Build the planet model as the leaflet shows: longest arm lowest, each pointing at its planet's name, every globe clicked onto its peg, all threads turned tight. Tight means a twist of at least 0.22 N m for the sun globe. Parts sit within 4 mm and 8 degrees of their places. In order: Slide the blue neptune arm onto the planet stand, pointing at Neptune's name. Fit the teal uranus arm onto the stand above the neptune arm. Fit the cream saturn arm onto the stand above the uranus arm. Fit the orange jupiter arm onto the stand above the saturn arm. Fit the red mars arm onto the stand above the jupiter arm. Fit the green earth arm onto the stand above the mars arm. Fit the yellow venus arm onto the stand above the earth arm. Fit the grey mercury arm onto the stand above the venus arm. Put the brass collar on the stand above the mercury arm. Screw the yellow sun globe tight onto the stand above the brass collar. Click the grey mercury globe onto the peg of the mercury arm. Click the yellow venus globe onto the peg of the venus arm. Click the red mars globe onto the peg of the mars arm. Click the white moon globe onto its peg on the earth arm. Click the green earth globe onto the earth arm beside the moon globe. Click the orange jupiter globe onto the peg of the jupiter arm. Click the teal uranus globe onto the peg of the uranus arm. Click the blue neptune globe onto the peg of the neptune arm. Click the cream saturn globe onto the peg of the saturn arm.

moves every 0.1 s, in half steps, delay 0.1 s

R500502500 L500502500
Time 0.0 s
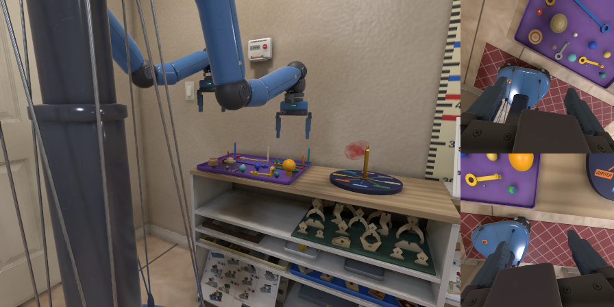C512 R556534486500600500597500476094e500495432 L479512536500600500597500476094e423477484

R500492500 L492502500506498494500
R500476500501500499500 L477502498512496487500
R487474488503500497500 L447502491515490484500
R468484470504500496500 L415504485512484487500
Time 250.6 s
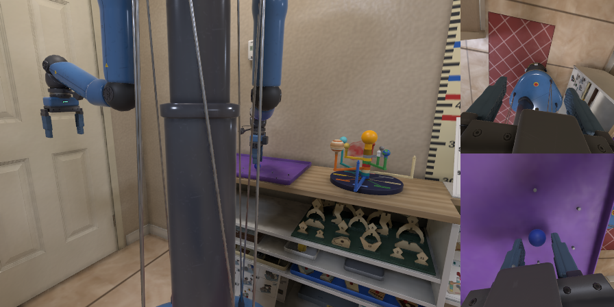C512 R530573541500600500460500408044e523495460 L351529478497600502553500585094e416495438

R497530497
R497516497
R497506497
R499502499501498499500
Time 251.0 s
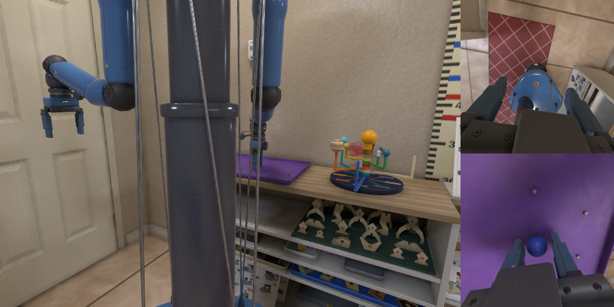C512 R530578541500600500460500408044e523495461 L351529478497600502553500585094e416495438

hold
R497500497500500500500
R497500497500500500460
R496498499500500500460
R496496499500500500460
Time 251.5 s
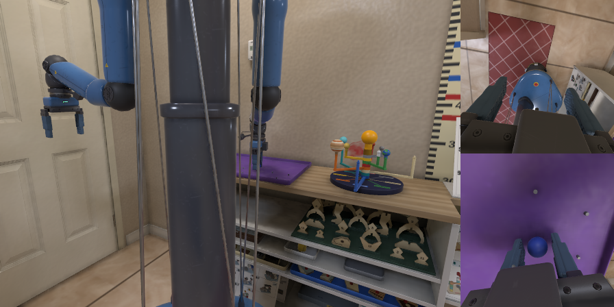C512 R530578541500600500461500408044e523495461 L351529478497600502553500585094e416495438

hold
hold
R497500497500500500469
hold
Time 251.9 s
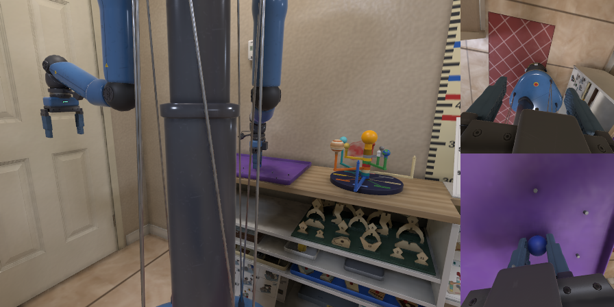C512 R530577541500600500461500408029e523495461 L351529478497600502553500585094e416495438

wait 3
R497486497
R500468497
R514442494
R532418489
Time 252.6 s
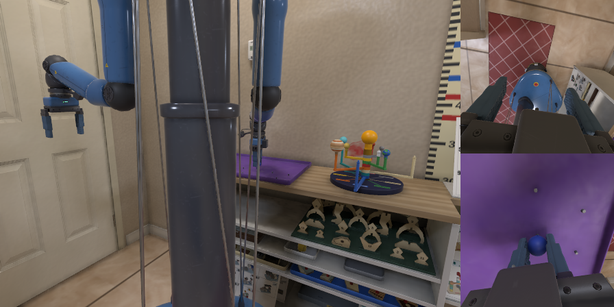C512 R531572541500600500461500408029e523495459 L351529478497600502553500585094e416495438

R559410485
R580412477499502499500
R593418470
R595420464
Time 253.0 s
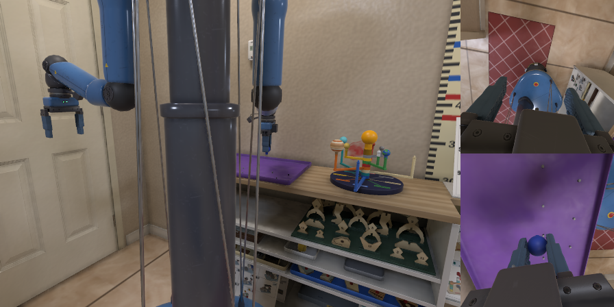C512 R543555538500600501460501408029e524495456 L351529478497600502553500585094e416495438

R594420460
R591420454500500497500
R594428446504502496500
R595442436507502493500
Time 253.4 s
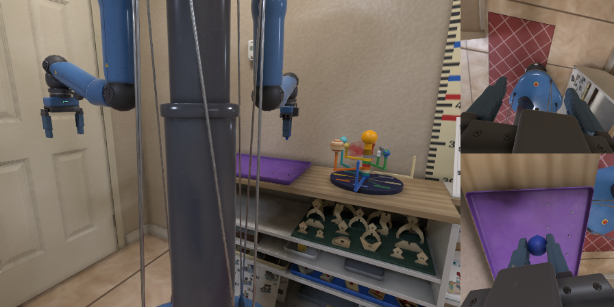C512 R566535529501600502460502408029e525495457 L351529478497600502553500585094e416495438

R593464423504502493500
R587484415500502494500
R580496405
R571502397499500496500
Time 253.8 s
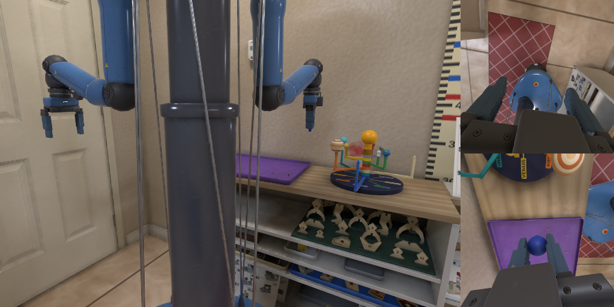C512 R584528515504600505459506409029e525495455 L351529478497600502553500585094e416495438

R563502388496502496500
R554504380
R543514375496500501500
R534528372493500504500
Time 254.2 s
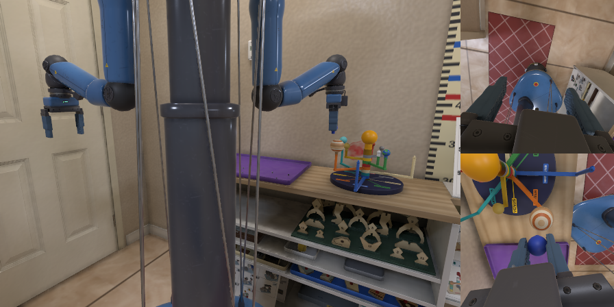C512 R600528488505600504458505409029e523495454 L351529478497600502553500585094e416495438

R524546376494502506500
R518558386496502507500
R510550415
R503532448
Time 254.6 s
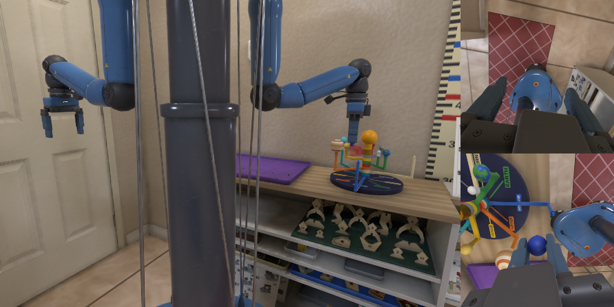C512 R605538464500600501457501410029e523495454 L351529478497600502553500585094e416495438

R499520469
R498512479
hold
hold
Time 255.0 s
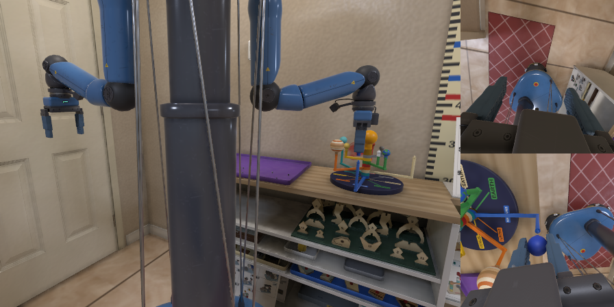C512 R605541458500600500457500409029e522495454 L351529478497600502553500585094e416495438

hold
R499502496
hold
R499502496
R499502496
hold
R499502496
hold
R499502496
R497510497
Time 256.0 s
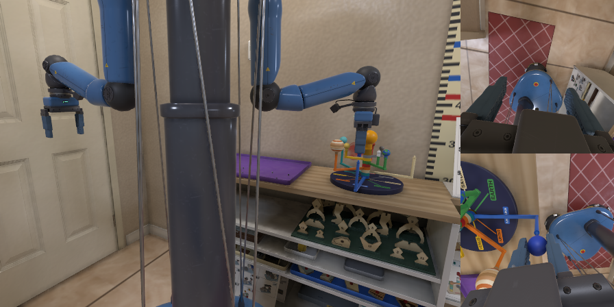C512 R605542458500600500457500410029e522495454 L351529478497600502553500585094e416495438

R497518497
R497516497
R497512497
R497512497
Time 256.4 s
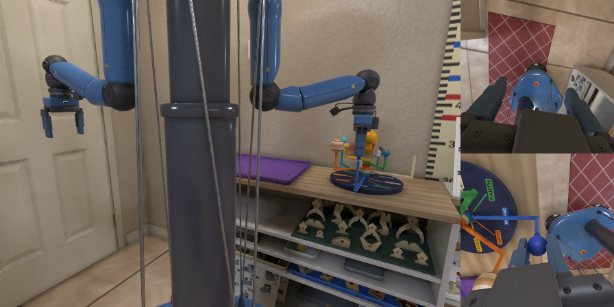C512 R605544458500600500457500410029e522495454 L351529478497600502553500585094e416495438

R499512496
R499510496
R499508496
hold
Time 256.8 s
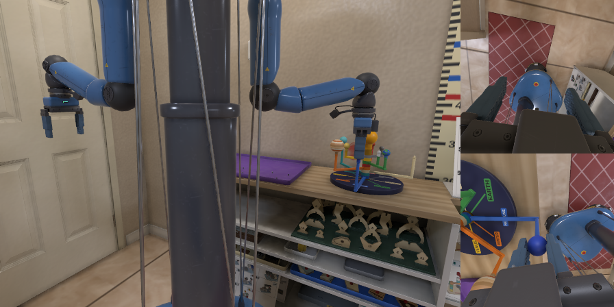C512 R605546458500600500457500410029e522495454 L351529478497600502553500585094e416495438

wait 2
R499510496
R499516496
R499520496
R499522496
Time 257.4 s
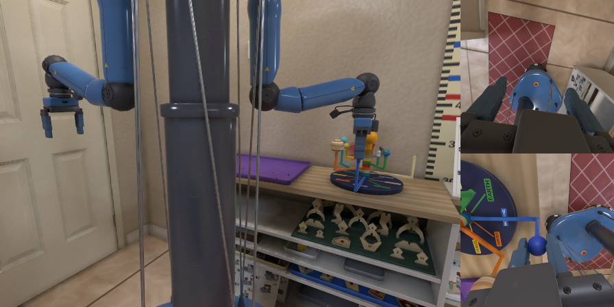C512 R605547458501600500457500409029e522495454 L351529478497600502553500585094e416495438

R499522496
R499520496
R499510496
R499500496
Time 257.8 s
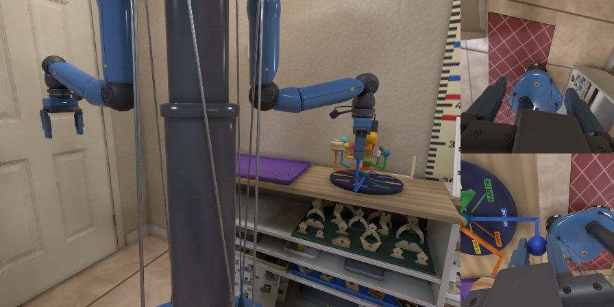C512 R605547458501600500457500409029e522495454 L351529478497600502553500585094e416495438

R499498496
hold
hold
R499498496500500500540
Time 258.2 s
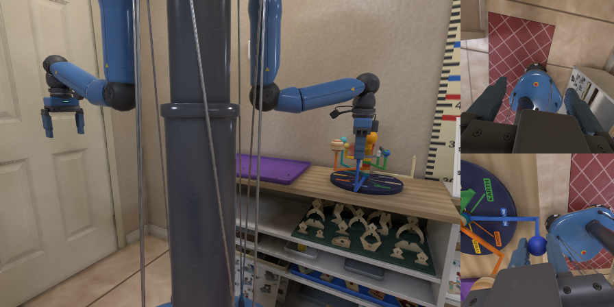C512 R605547458500600500457500409029e522495454 L351529478497600502553500585094e416495438

R499498496500500500540
R499498496500500500540
R499498496500500500540
R497500494500500500533
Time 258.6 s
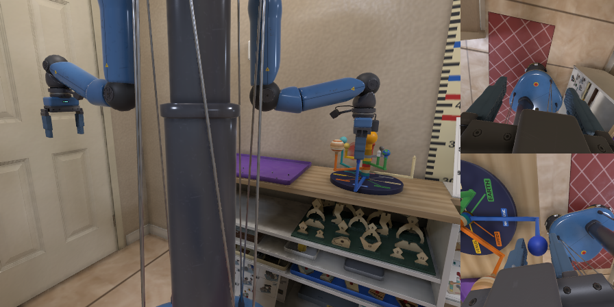C512 R606546458500600500457500409044e522495454 L351529478497600502553500585094e416495438

hold
hold
R497502497
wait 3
R499504496
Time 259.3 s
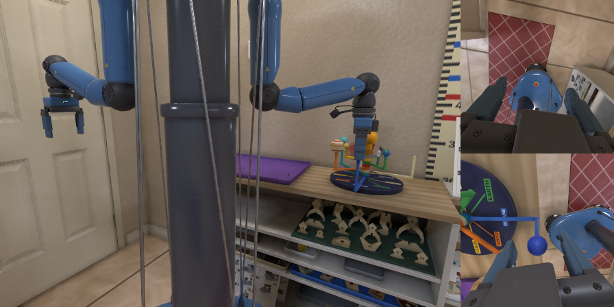C512 R605546458500600500457500409070e522495454 L351529478497600502553500585094e416495438

R499500496
R497482497
R496462499
R494442506
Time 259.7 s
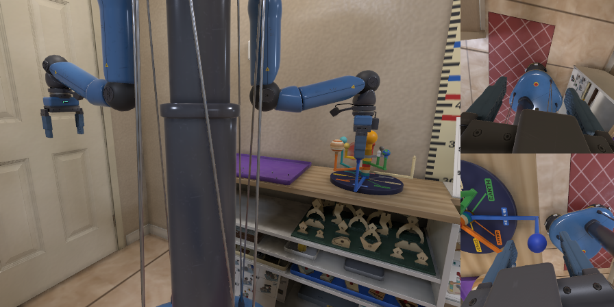C512 R605542458500600500458500409070e522495454 L351529478497600502553500585094e416495438

R492434520
R481454551501498499500
R471480583501496499500
R458496604501496499500
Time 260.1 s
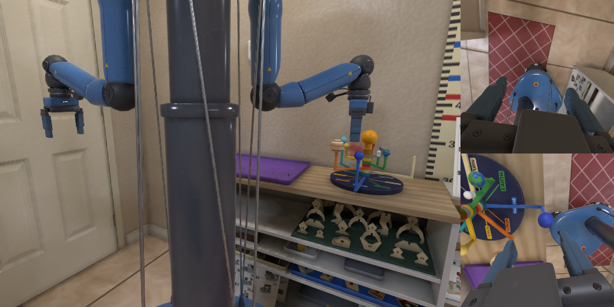C512 R603532467501600500458501409070e522495454 L351529478497600502553500585094e416495438

R450504616500496500500
R441512616501494501500
R437520612503494503500
R433528607501496501500
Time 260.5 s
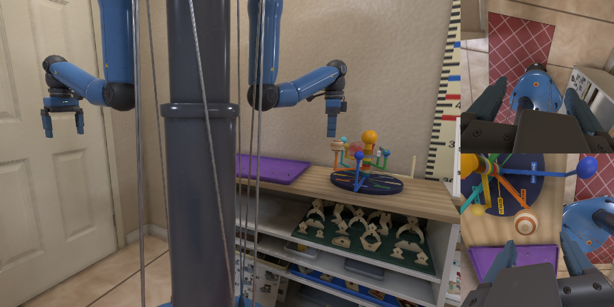C512 R590534495501600499462500407070e520495452 L351529478497600502553500585094e416495438

R429534606501496501500
R423538601501494501500
R417538595501494501500
R413538591503494500500
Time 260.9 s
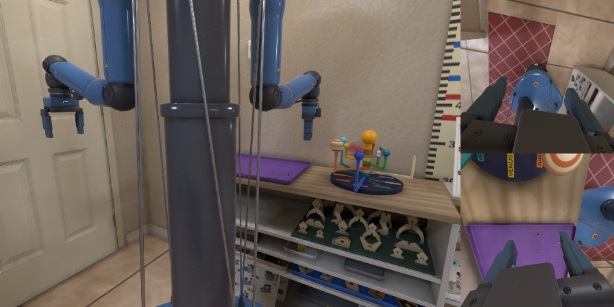C512 R575541518501600499466499406070e522495453 L351529478497600502553500585094e416495438

R408538587
R403538581503496503500
R397538576503494503500
R393538571501494501500
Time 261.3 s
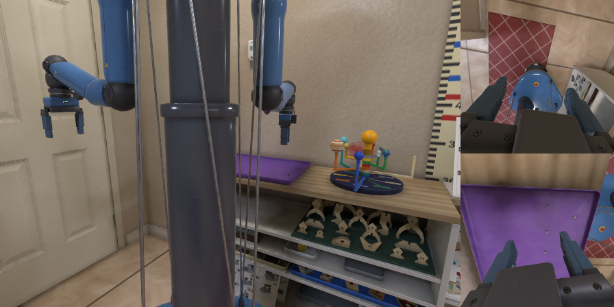C512 R554549536501600500469500405070e524495458 L351529478497600502553500585094e416495438

R390538566501494501500
R387538560
R384536555501496501500
R381536549501494501500
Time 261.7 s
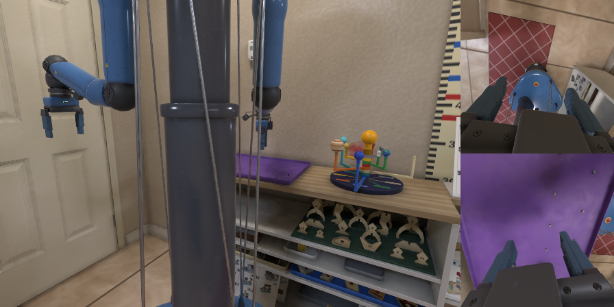C512 R530557550501600500473500404070e524494467 L351529478497600502553500585094e416495438

R379534542501494501500
R380532535501496501500
R389530529501496501500
R418522519
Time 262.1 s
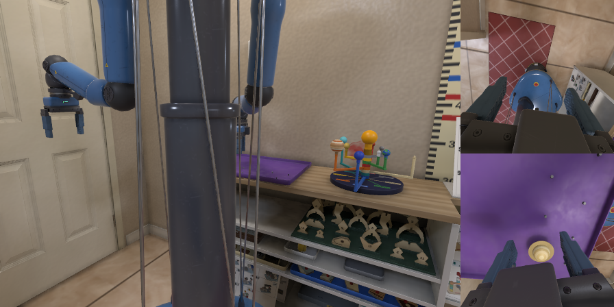C512 R505564559501600500476500403070e518492479 L351529478497600502553500585094e416495438

R451514508
R473508502
R486504500
R493502499
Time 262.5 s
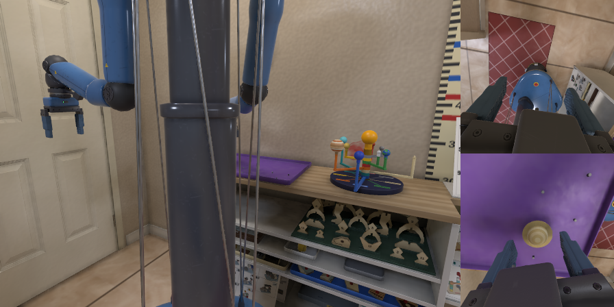C512 R498566561500600500476500403070e516491482 L351529478497600502553500585094e416495438

R496502499500498500500
hold
R497500497
R497502497
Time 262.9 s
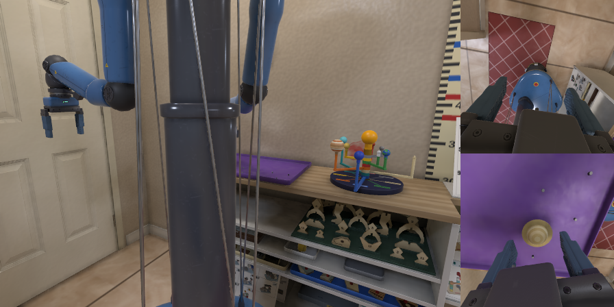C512 R498566561500600500477500403070e515490482 L351529478497600502553500585094e416495438

R497516497
R496532499500502500500
R496540499
R497540497
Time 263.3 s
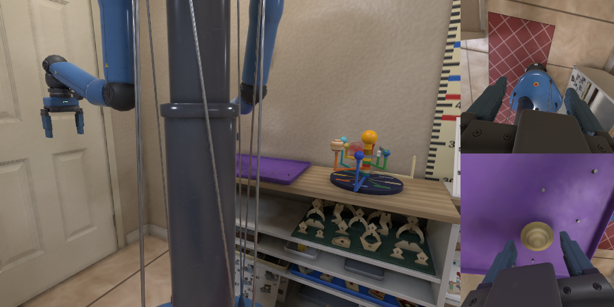C512 R498571561500600500476500403070e515490484 L351529478497600502553500585094e416495438

R499530496
R497514497
R497504497
hold
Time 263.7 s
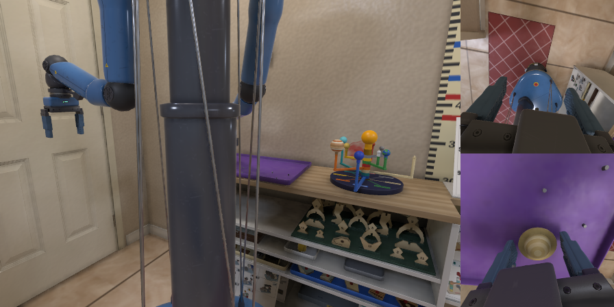C512 R497576561500600500476500403070e514489486 L351529478497600502553500585094e416495438

hold
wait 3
R499498499
hold
hold
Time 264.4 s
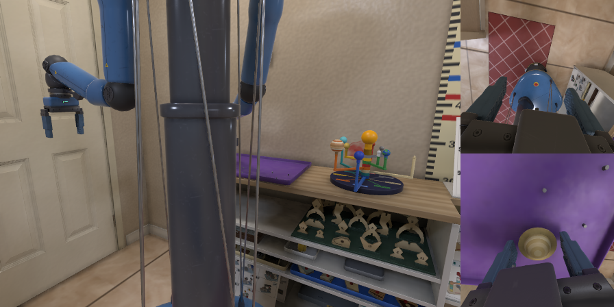C512 R498576561500600500476500403070e514489486 L351529478497600502553500585094e416495438

hold
R499500496500500500460
R500502494500500500460
R500502494500500500460
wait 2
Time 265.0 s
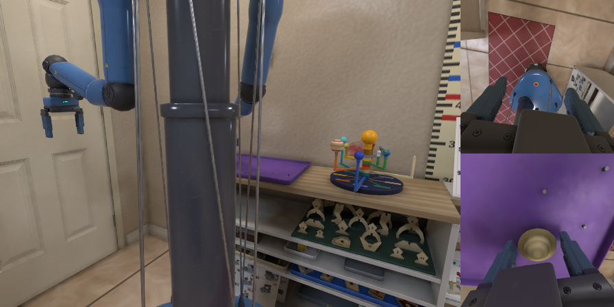C512 R498576561500600500476500403062e514489486 L351529478497600502553500585094e416495438

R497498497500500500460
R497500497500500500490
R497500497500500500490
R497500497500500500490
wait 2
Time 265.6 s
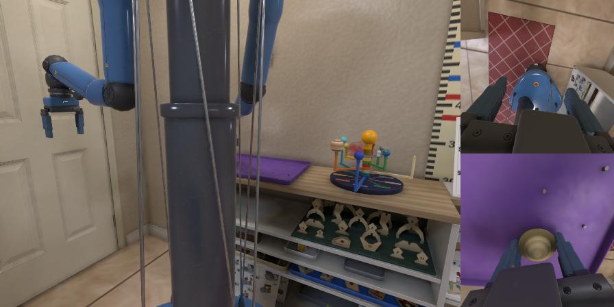C512 R498576561500600500476500403056e514489486 L351529478497600502553500585094e416495438

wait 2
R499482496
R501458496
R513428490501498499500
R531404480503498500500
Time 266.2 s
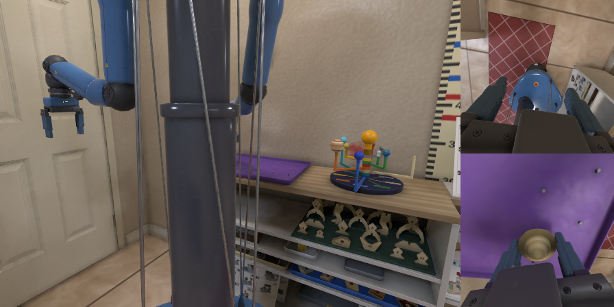C512 R498570561500600500476500403056e515490484 L351529478497600502553500585094e416495438

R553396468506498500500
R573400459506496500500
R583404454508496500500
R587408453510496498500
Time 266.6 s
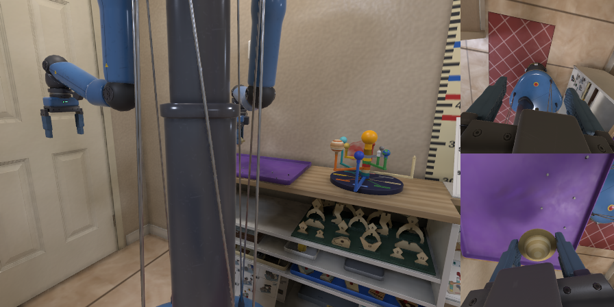C512 R512547554499600505479505402056e520494471 L351529478497600502553500585094e416495438

R588410452508496497500
R591410452507496496500
R597420449507496493500
R604434444508496491500
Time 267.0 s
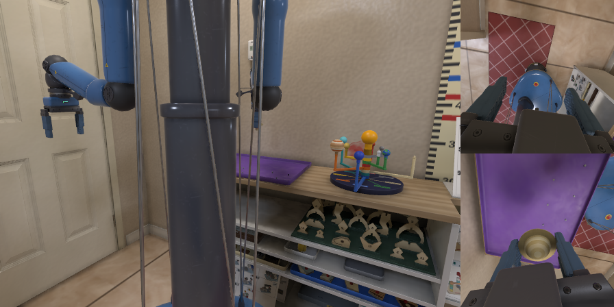C512 R535525542500599514483514402056e523495457 L351529478497600502553500585094e416495438

R611460440507496490500
R619482437503496489500
R623494432498496487500
R625500431496496487500
